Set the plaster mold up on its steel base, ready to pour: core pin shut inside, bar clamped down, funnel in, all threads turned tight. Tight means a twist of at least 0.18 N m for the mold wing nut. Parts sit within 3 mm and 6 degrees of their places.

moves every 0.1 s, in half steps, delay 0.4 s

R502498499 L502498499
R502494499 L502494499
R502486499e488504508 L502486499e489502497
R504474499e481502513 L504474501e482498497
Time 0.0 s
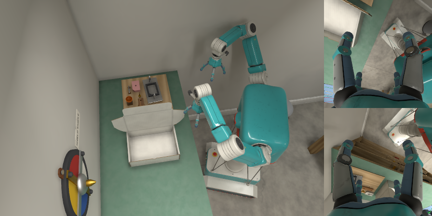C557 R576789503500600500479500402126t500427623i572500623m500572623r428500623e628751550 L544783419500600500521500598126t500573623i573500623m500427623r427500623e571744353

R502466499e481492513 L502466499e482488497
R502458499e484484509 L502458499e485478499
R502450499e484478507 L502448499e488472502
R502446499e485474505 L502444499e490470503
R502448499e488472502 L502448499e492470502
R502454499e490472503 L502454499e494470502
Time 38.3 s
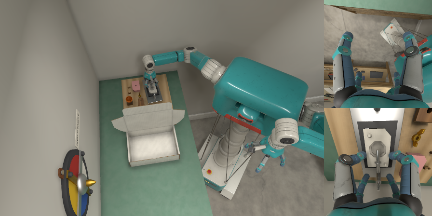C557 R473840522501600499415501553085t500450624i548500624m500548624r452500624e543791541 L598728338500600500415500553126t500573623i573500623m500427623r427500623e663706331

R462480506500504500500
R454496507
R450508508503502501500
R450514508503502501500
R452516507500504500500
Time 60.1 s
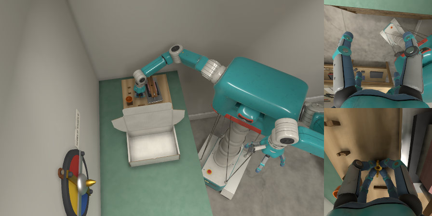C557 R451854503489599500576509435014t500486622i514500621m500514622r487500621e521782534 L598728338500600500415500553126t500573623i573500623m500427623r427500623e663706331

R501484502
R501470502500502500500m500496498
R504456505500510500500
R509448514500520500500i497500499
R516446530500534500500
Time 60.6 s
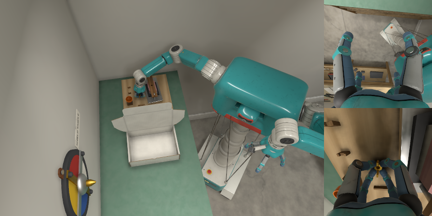C557 R451853503489599500576508435015t500486622i515500621m500514622r486500621e521781534 L598728338500600500415500553126t500573623i573500623m500427623r427500623e663706331

R523448545501546502500
R532452559501556502500
R536456566501562502500
R536460566501562502500e549512522
R536462564502558499500e548536512
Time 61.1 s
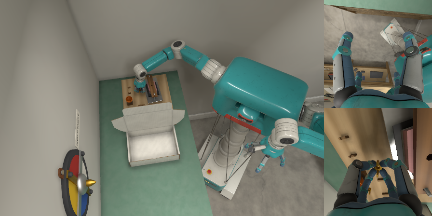C557 R455839510488599504553509416015t500486622i515500622m500514622r486500621e525775539 L598728338500600500415500553126t500573623i573500623m500427623r427500623e663706331

R534470558502548499500t500503499r503500499e542538505
R528478548500536500500t500504498i495500498m501495498r504500498e534518508
R519494534500520500500m501495498r505500498e521506506
R511508522500510500500m501495498
R503510510m501495498
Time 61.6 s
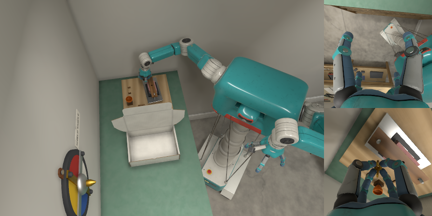C557 R464830526491599509508510401015t500486622i515500622m500514622r486500621e538779545 L598728338500600500415500553126t500573623i573500623m500427623r427500623e663706331

R501504504
hold
hold
hold
R506500506503500501500
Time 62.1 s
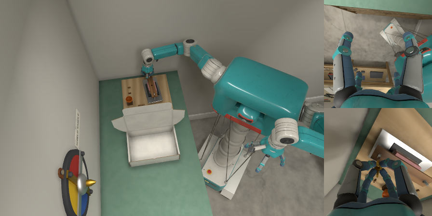C557 R467831531491599510497510401014t500486622i514500621m500514622r487500621e542780545 L598728338500600500415500553126t500573623i573500623m500427623r427500623e663706331

R512502511
R514504512
R510506511
R506508506m501494498
R503510501
R502508499
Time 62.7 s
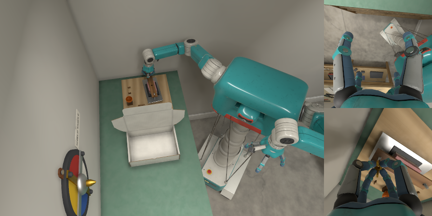C557 R469832533491599511497511401014t500486622i514500621m500514622r487500621e544780546 L598728338500600500415500553126t500573623i573500623m500427623r427500623e663706331

R500506500m501494497
hold
R500500500
Rm501495497
hold
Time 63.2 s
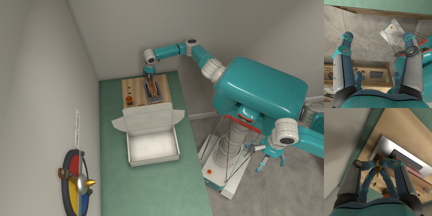C557 R470835534491599511497511401014t500486622i514500622m500514622r487500621e545781546 L598728338500600500415500553126t500573623i573500623m500427623r427500623e663706331

R501498502m501495497
R501500502m501495498
R501504502m501495498
R500504500m501495498
R501504502500504500500i494500497m501493497
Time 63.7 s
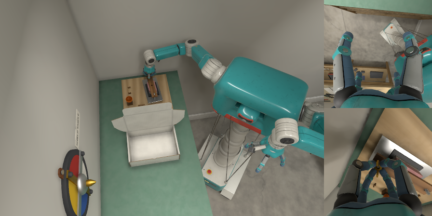C557 R470835534491599511497511401014t500486622i514500622m500514621r487500621e545781546 L598728338500600500415500553126t500573623i573500623m500427623r427500623e663706331

R501504502500528500500m501493497
R500504500500556500500m501493497r505500498
R500504500500568500500m502493497
R499504503500570500500m502494497
R499502503498572501500i495500498m502494497
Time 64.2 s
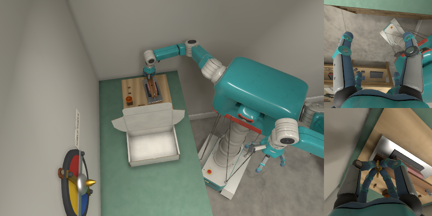C557 R470836534491599512489511401014t500486621i514500621m500514622r487500621e545782546 L599728338500600500415500553126t500573623i573500623m500427623r427500623e663706331

R499502503500572500500m502494497
R499504503500572500500m502494497r505500497
R499504503500572500500m502494498
R501502504500572500500m502495498e487506492
R501502504500572500500m502495498r505500498e488488502
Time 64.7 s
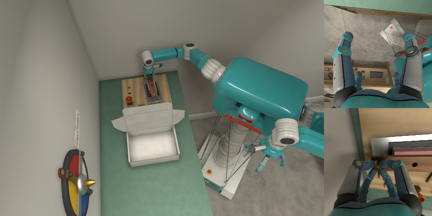C557 R469836534500599514427510432013t500486621i514500621m500513621r487500621e541788542 L599728338500600500415500553126t500573623i573500623m500427623r427500623e663706331

R501502504500570500500m502494497e488488502
R501502504498566501500m502495497e492492501
R501502504500542500500m502494497
R501502504500516500500m502495498
Rm502495498
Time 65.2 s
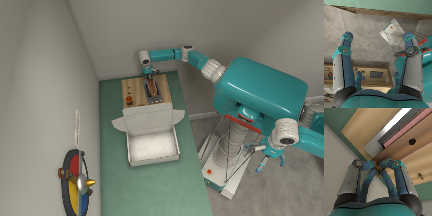C557 R469836534508599511401509490014t500486621i514500621m500513621r487500621e537788540 L598728338500600500415500553126t500573623i573500623m500427623r427500623e663706331

Rm502495498
Rt500503499i496500498m501496498r504500498
Rt500501500i499500500m500499500r501500500
R501500504t500499500i501500500m500501500r499500500
R501498504t500498500i502500500m500502500r498500500
R501496502t500497500i503500500m500504500r497500500
R499494503t500496500i504500500m500505500r495500500
R499494503499500503500t500487501i514500501m500516501r486500501
R496494501497500503500t500482501i519500501m500520501r481500501
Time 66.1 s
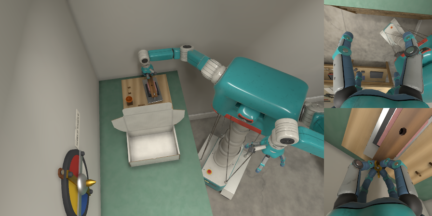C557 R469836534509599509400509502016t500485622i515500621m500514621r486500621e537788540 L598728338500600500415500553126t500573623i573500623m500427623r427500623e663706331

R494494500495500504500t500484501i516500502r483500502
R491494499496500506500i510500501m500510501r489500501
R494496500496500506500
R494498500496500506500i503500500
R492498501494500506500
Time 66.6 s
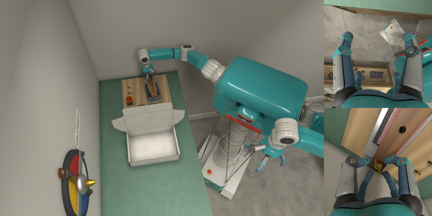C557 R468834534507600507400506502055t500466623i533500623m500534623r467500623e537787540 L598728338500600500415500553126t500573623i573500623m500427623r427500623e663706331

R492498501496500506500i501500500
R494498502496500506500
R496498501
R495498497497500503500
R491498484499496503500
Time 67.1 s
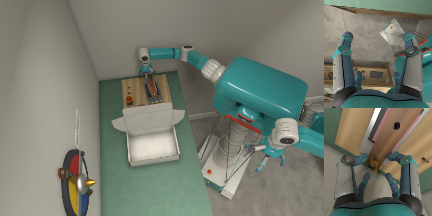C557 R466834534501600503400501502059t500464623i537500623m500536623r464500623e537788540 L598728338500600500415500553126t500573623i573500623m500427623r427500623e663706331

R487498473498490501500
R480498471500486500500
R472498480500486500500
R468498492500488500500
R470500504500488500500
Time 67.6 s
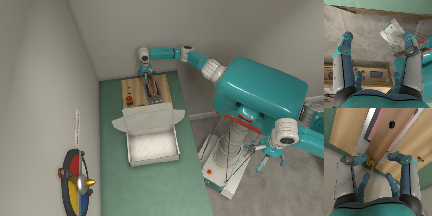C557 R464834531499600501400499498060t500463623i537500623m500536623r464500623e536789539 L598728338500600500415500553126t500573623i573500623m500427623r427500623e663706331

R476498516500486500500
R483498525500486500500t500503499
R495498529501486502500t500504499
R507500529500486500500
R521500525500488500500
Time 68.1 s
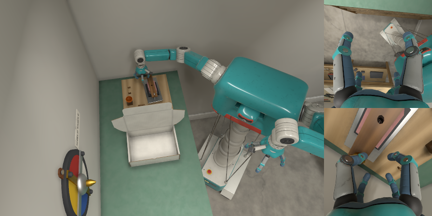C557 R457834530500600501401500486062t500461623i537500623m500536623r464500623e529787537 L598728338500600500415500553126t500573623i573500623m500427623r427500623e663706331

R531498517500488500500
R535498505500486500500t500498501
R535498493500486500500t500497501
R531500479500488500500t500496501
R522498470500488500500t500495501
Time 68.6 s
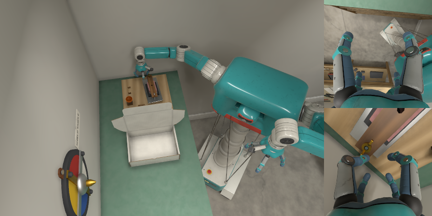C557 R459834536499600501403499474056t500467622i537500623m500536623r464500623e532786539 L598728338500600500415500553126t500573623i573500623m500427623r427500623e663706331

R509498463500486500500t500495501
R498498463500486500500
R487498466500488500500
R477498474500488500500
R470498487498486501500t500502500
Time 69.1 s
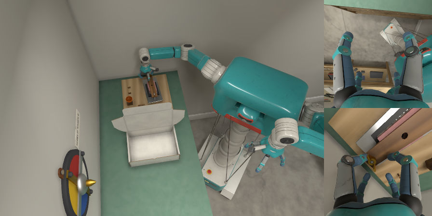C557 R465835529499600501408500460062t500461624i537500623m500536623r464500623e538787541 L598728338500600500415500553126t500573623i573500623m500427623r427500623e663706331

R468498498498486501500t500504499
R471498509500488500500t500505499
R479498519500488500500t500506499
R492498528500488500500
R504498532500486500500t500503500
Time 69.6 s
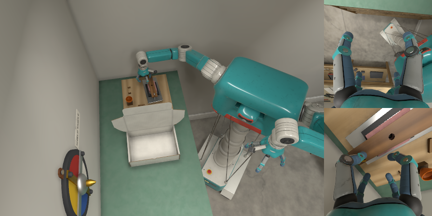C557 R460835525499600501413500450064t500459624i537500623m500536623r464500623e532786539 L598728338500600500415500553126t500573623i573500623m500427623r427500623e663706331

R516500530500486500500t500501500
R526500523500486500500t500499500
R535498510500486500500t500497500
R538498500500488500500t500496500
R535498486500488500500t500495501
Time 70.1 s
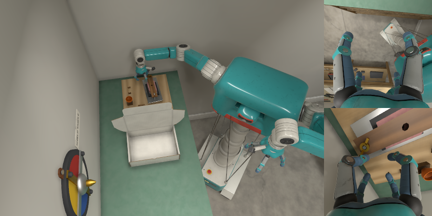C557 R459835532499600501420500439055t500467623i537500623m500536623r464500623e531784539 L598728338500600500415500553126t500573623i573500623m500427623r427500623e663706331

R529500478500488500500t500496501
R516498484t500496501
R506498492500498500500
hold
hold
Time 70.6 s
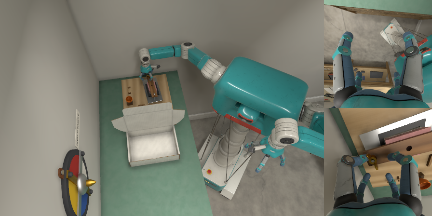C557 R467835530499600501428500431059t500464623i537500623m500536623r464500623e539784543 L598728338500600500415500553126t500573623i573500623m500427623r427500623e663706331

R501498485500494500500t500501500
R501498470500490500500
R493498465500488500500t500502500
R482498470500486500500
R475498481500486500500t500503499
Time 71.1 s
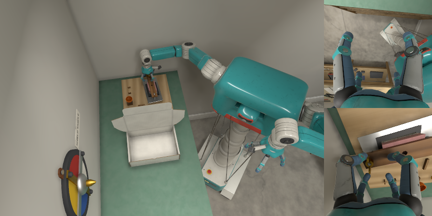C557 R468835527499600501431500428062t500461624i537500623m500536623r464500623e540784543 L598728338500600500415500553126t500573623i573500623m500427623r427500623e663706331

R470498493498488501500t500504499
R473498507498488501500t500505499
R476498518500486500500
R485498526500486500500t500503499
R498500532500486500500
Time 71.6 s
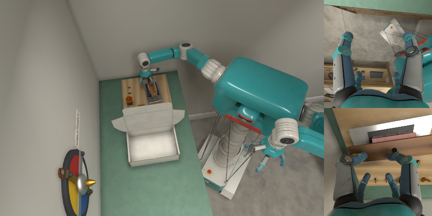C557 R462835522499600501439500420061t500462623i537500623m500536623r464500623e534784541 L598728338500600500415500553126t500573623i573500623m500427623r427500623e663706331

R512498532500486500500
R524498528500488500500t500498501
R533498519500488500500t500497501
R538500507500486500500t500495502
R538500494500486500500
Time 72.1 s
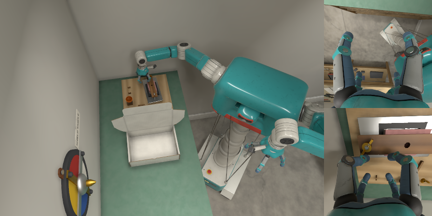C557 R461835528499600500449500414056t500467622i537500623m500536623r464500623e533782541 L598728338500600500415500553126t500573623i573500623m500427623r427500623e663706331

R534498482500488500500t500495501
R525498473500488500500
R514498466500488500500
R499498465500488500500
R488498468500486500500t500502500
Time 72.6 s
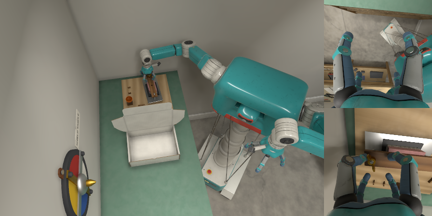C557 R469835528499600501460500408061t500462624i537500623m500536623r464500623e541782545 L598728338500600500415500553126t500573623i573500623m500427623r427500623e663706331

R478498478500486500500t500504499
R473498488500488500500
R471498501500488500500t500505499
R475498513500486500500t500505499
R482498523500486500500
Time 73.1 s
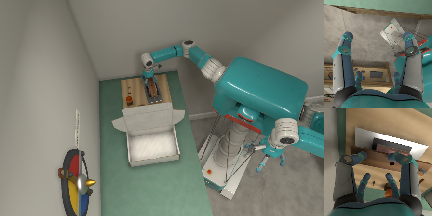C557 R468835520499600501473501404063t500460624i537500623m500536623r464500623e539782544 L598728338500600500415500553126t500573623i573500623m500427623r427500623e663706331

R492500532500486500500t500501500
R505498534500486500500
R517498532500488500500t500497501
R529498524500488500500t500496501
R535500516500486500500t500495501
